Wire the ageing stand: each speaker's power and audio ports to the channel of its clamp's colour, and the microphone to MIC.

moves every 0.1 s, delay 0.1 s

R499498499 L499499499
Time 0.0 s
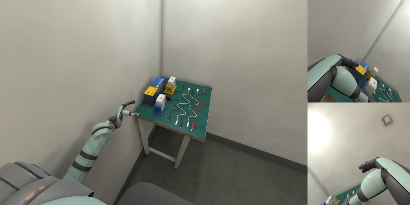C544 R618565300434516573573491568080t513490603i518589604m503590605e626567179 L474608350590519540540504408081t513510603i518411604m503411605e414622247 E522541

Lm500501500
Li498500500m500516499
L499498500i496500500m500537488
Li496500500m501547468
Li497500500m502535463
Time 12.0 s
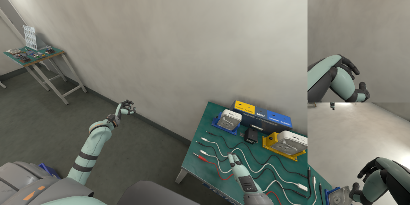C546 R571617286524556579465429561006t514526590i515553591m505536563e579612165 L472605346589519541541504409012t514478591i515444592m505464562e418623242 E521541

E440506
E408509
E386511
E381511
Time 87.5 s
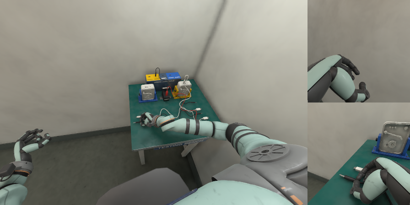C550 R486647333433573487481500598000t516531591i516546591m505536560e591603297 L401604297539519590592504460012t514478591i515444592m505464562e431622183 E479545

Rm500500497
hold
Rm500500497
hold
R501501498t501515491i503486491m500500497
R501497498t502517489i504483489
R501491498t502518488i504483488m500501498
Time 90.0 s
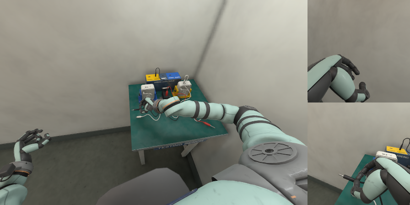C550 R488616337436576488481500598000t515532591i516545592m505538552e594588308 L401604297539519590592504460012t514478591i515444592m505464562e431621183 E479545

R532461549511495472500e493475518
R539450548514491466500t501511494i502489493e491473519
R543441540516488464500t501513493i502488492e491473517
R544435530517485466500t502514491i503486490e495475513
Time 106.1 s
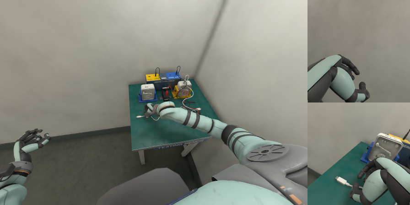C550 R492639343453588491481500598005t515526590i515552591m506536562e587605296 L401604296539519590592504460012t514478591i515444592m505464562e431621183 E479545

hold
hold
R494506498500501499500
R488513498500503498500
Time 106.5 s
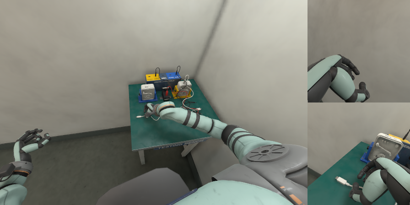C550 R492639343453588491481500598005t515526590i515552591m506536562e587605296 L401604296539519590592504460012t514478591i515444592m505464562e431621183 E479545

R490513498
R494511498500501499500
R497510498500501499500
R499507499
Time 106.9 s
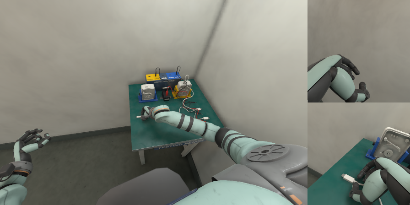C550 R488646342455589492484500599005t515526590i515552591m506536562e581610294 L401604296539519590592504460012t514478591i515444592m505464562e431621183 E479545

R500503499
hold
Rt499500501
Rt499503501i500498501
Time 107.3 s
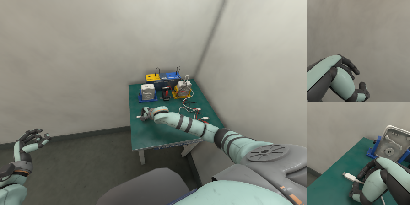C550 R488647343455589493484500599005t515526590i515552591m506536562e581610294 L401604297539519590592504460012t514478591i515444592m505464562e431622183 E479545

Rt499505501i500496501
hold
Ri500495500
Rt499503500i500495500
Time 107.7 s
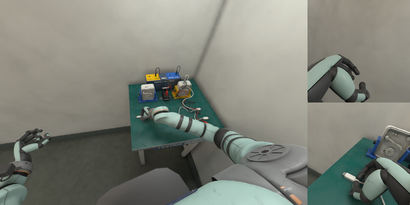C550 R488647343455589493484500599000t515530591i515549592m506536562e581610295 L401604297539519590592504460012t514478591i515444592m505464562e431622183 E479545

Ri500495500
Rt499500499i500499499
Rt500504497i501495497m500500498
Rt501509494i502492494m500500497
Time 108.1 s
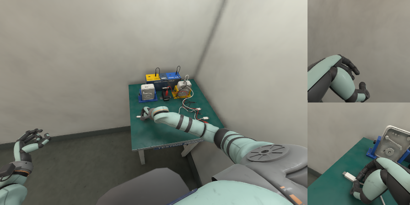C550 R488647343455589493484500599000t515531590i516545591m506536562e581610294 L401604297539519590592504460012t514478591i515444592m505464562e431622183 E479545

Rt501510495i502491495
Rt501511495i502490495m500500497
Ri502490494m500500497
hold
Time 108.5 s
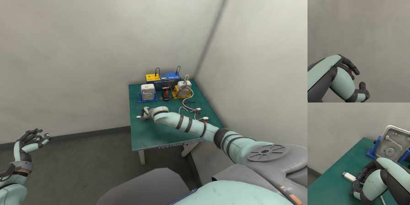C550 R488647343455589493485500599000t515532589i516545591m506536559e581610294 L401604297539519590592504460012t514478591i515444592m505464562e431622183 E479545

Rt501511494i502489494m500500497
hold
Rt501513493i502487492m500500497
R500496499t502515492i503486491
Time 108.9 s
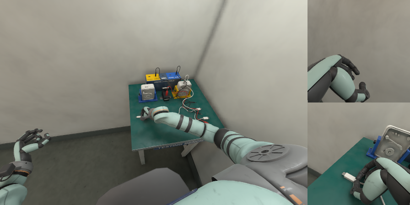C550 R488647343455589493485500599000t516532590i516545591m506537555e581610294 L401604297539519590592504460012t514478591i515444592m505464562e431622183 E479545

R500490499t502516491i503485490m500501498
R500480500i503486490
R501471499t501512494i502489493e503492509
R501463499t501509496i502491495m500501499e502489512
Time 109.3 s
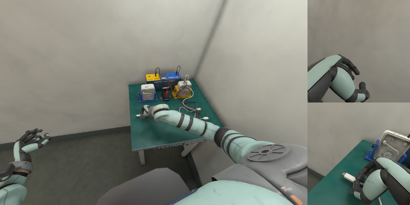C550 R488641342455589493485500599000t515532590i516545592m506537553e581609295 L401604296539519590592504460012t514478591i515444592m505464562e431621183 E479545

R501459499e500489513
R500462499e499490513
R500466500t501510495i502490494
R500472500t501509495i502491494
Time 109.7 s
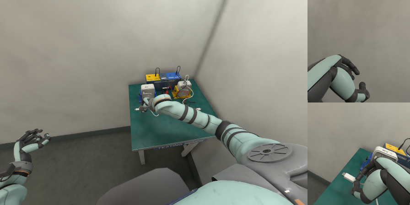C550 R488625342455589493485500599000t515532591i516545592m506538552e581605301 L401604296539519590592504460012t514478591i515444592m505464562e431621183 E479545

R500479499
R501487499
hold
hold
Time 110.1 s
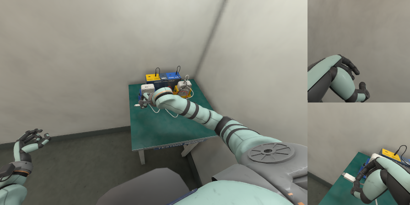C550 R488617342455589493485500599000t515532591i516545592m506538552e581602304 L401604296539519590592504460012t514478591i515444592m505464562e431621183 E479545

hold
R500499499
hold
R500499499500499499500
R500499501501495497500
R500499503502490494500e498495506
R500498506503485491500e495493509
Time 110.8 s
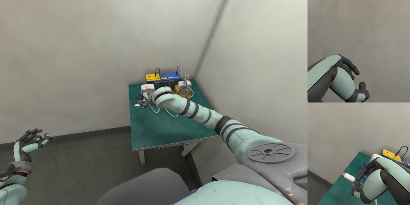C550 R488618343457590491481500598000t515532591i516545592m506538552e581601305 L401604296539519590592504460012t514478591i515444592m505464562e431621183 E479545

R500497509505480487500e493489513
R501497512508475482500e490485517
R501496514513470478500e488482518
R502494517520467475500t501511494i502489493e488483517
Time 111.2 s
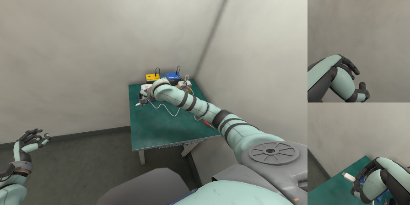C550 R489618347479597489453500588000t515532591i516545592m506538552e578596310 L401604296539519590592504460012t514478591i515444592m505464562e431621183 E479545

R502492520526465475500t502513492i503488491e490486513
R503491521530465477500t502515491i503486490e496493507
R503490522533466481500t501513492i502488491e503499499
R503489522534468486500t501509495i502491494e510505493
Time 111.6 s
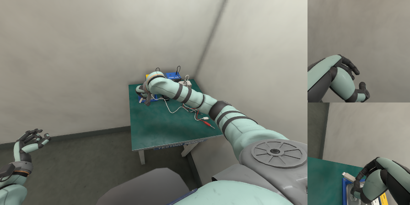C550 R491615357513596526414498551000t515532591i516545592m506538552e574590316 L401604296539519590592504460012t514478591i515444592m505464562e431621182 E479545

R504487521532472491500e514508489
R505487521529475495500t501511494i502489493e516510488
R504486520526478498500t502513492i503488491e515508488
R504486519522482500500t502515491i503486490e512506490
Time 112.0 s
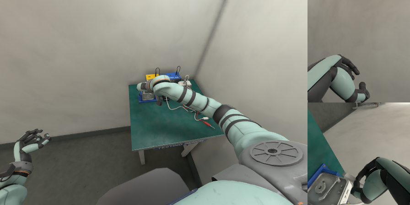C550 R491609369504570572400498508000t515532591i516545592m506538552e579593312 L401604296539519590591504460012t514478591i515444592m505464562e431621183 E479545

R504485517518486501500t502516490i503485489e509503493
R503486515515489502500t503518488i504483487e507501496
R503488512511492502500t502514491i503486490e505499499
R502491508507495501500t501510495i502490494e503499500
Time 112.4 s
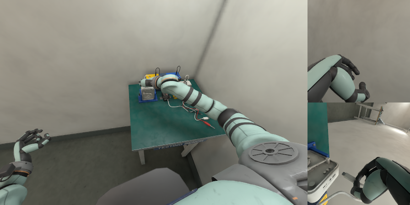C550 R492603377485547587401498485000t515532591i516545592m506538552e584595309 L401604296539519590591504460012t514478591i515444592m505464562e431621183 E479545

R501494504504498501500t501509495i502491494
hold
hold
hold
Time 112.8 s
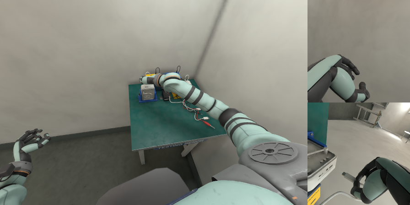C550 R493600380481540590402498480000t515532591i516545592m506538552e585594309 L401604296539519590592504460012t514478591i515444592m505464562e431621182 E479545

hold
hold
hold
R501506498502499500500
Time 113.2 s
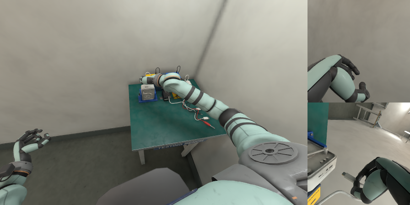C550 R493600380481540590402498480000t515532591i516545592m506538552e585594309 L401604296539519590592504460012t514478591i515444592m505464562e431621183 E479545

R501512498503498499500
R501512498502498499500
R500510498501498500500
R500505499501499500500
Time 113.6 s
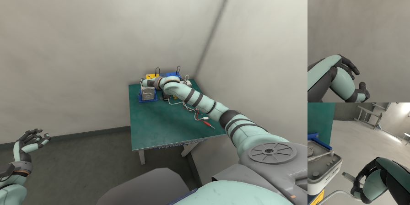C550 R493605379479538590402499478000t515532591i516545592m506538552e585595307 L401604296539519590592504460012t514478591i515444592m505464562e431621183 E479545

hold
hold
hold
R500500499
R500502499
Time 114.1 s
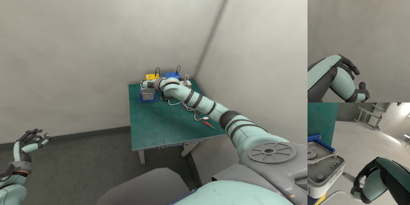C550 R493606379478537590403499477000t515532591i516545592m506538552e585596307 L401604296539519590592504460012t514478591i515444592m505464562e431621183 E479545

R500502498500501500500
R500502498
R500502499
R501502499
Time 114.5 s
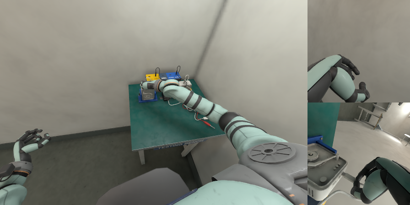C550 R493608379479537590402499478000t515532591i516545592m506538552e585597306 L401604296539519590592504460012t514478591i515444592m505464562e431621183 E479545

R501501499
Rt501511494i502489493
R500500500t502513492i503487491
Rt502515491i503486490
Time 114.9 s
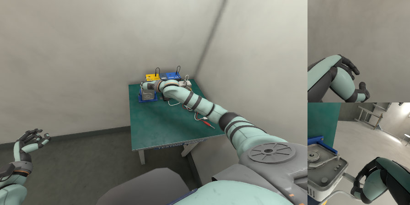C550 R493609379479537590402499478000t515532591i516545592m506538552e585597306 L401604297539519590592504460012t514478591i515444592m505464562e431621183 E479545

Rt502516489i503484488
Rt503518488i504483487
Rt503519487i504482486
hold
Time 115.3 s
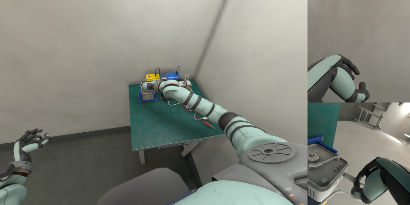C550 R493609379479537590402499478000t514532591i516545592m506538552e585597306 L401604296539519590592504460012t514478591i515444592m505464562e431621183 E479545

hold
hold
hold
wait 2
R501503499
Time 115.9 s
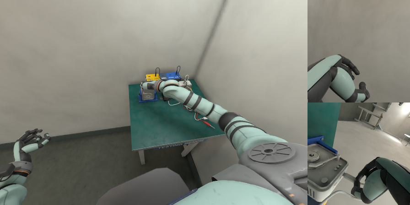C550 R493609379479537590402499478000t514533591i516545592m506538552e585597306 L401604296539519590592504460012t514478591i515444592m505464562e431621183 E479545

R501505500
R501506500
R501507500
R501507501
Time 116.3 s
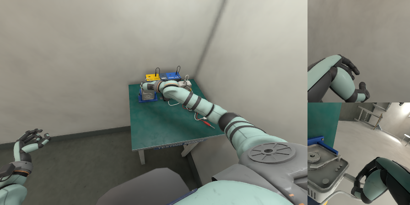C550 R493610380479537591402499478000t514533591i516545592m506538552e585598307 L401604297539519590592504460012t514478591i515444592m505464562e431622183 E479545

R502507501
hold
R501507500
hold
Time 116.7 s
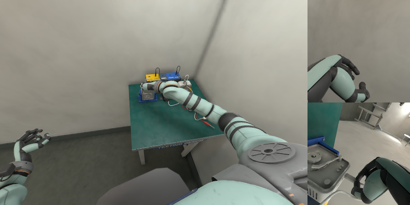C550 R493610380479536591402499478000t514532591i516545592m506538552e585598307 L401604297539518590592504460012t514478591i515444592m505464562e431622184 E479545

hold
hold
R501504501
R501500501
R501498501
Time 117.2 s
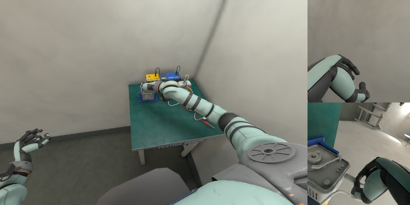C550 R493610380479537591402499478000t514532591i516545592m506538552e585598307 L401604297539518590592504460012t514478591i515444592m505464562e431622184 E479545

R501496500
R501495499
Rt502515490i503485489
hold
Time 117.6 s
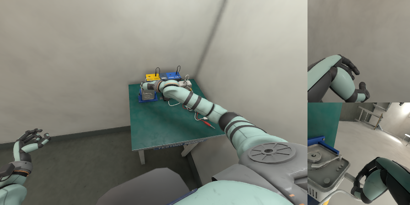C550 R493610379479538590402499478000t514532591i516545593m506538552e585597306 L401604296539519590592504460012t514478591i515444592m505464562e431621182 E479545

Rt503517488i504483487
R500498498t503519487i504482486
hold
hold
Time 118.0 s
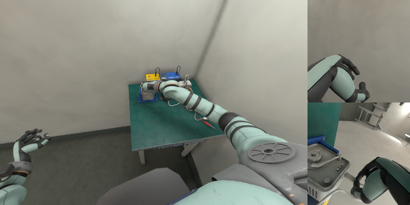C550 R493610379479537591402499478000t515532591i516545593m506538552e585597306 L401604296539519590592504460012t514478591i515444592m505464562e431621182 E479545

hold
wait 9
Rt503518488i504484487m500499501
Rt501509493i502492493m500499504
Rt500498498i500504498m500499508
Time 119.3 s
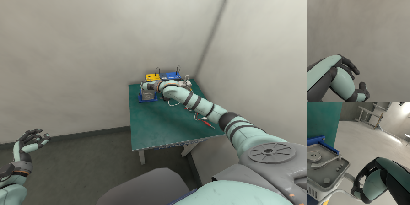C550 R493610380479537590402499478000t515532591i516545593m506538553e585597306 L401604296539519590592504460012t514478591i515444592m505464562e431621182 E479545

Rt500493499i499509499m500499505
Rt500492500i499510500
Ri499506501m500500502
Rt500498500m499500504
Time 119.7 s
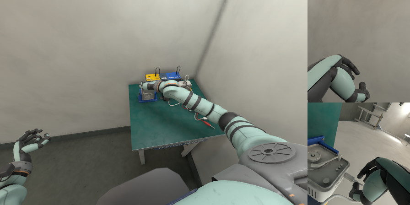C550 R493609380479537590402499478006t515526590i515553591m506536559e585597306 L401604296539519590592504460012t514478591i515444592m505464562e431621183 E479545

hold
R501496496m500500502
R503491490
R505487483t500497501i500502500
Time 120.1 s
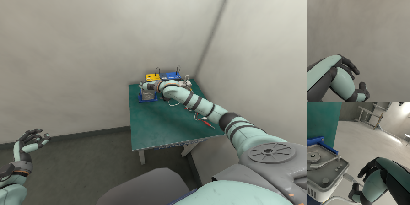C550 R493609378479537590402499478008t515525590i515554592m505536562e585597306 L401604296539519590592504460012t514478591i515444592m505464562e431621182 E479545

R506485475
R507482468i500502500
R509479462
R510479458
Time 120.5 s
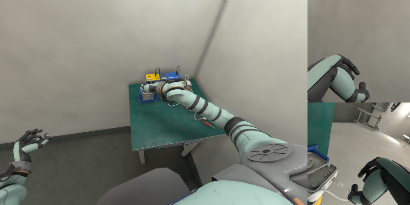C550 R496602367479537590402499478011t515522591i515556592m505536562e590599302 L401604296539519590591504460012t514478591i515444592m505464562e431621183 E479545

R509479458
R508481462e509505487
R507484469e506504489
R505489478e504502493
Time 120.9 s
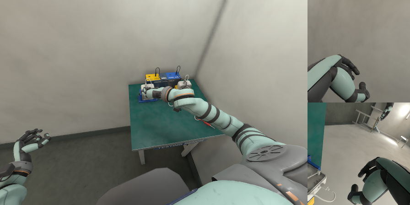C550 R500594350479537590402499478012t515522591i515557592m505536562e595601295 L401604296539519590591504460012t514478591i515444592m505464562e431621183 E479545

R502494489
hold
hold
hold
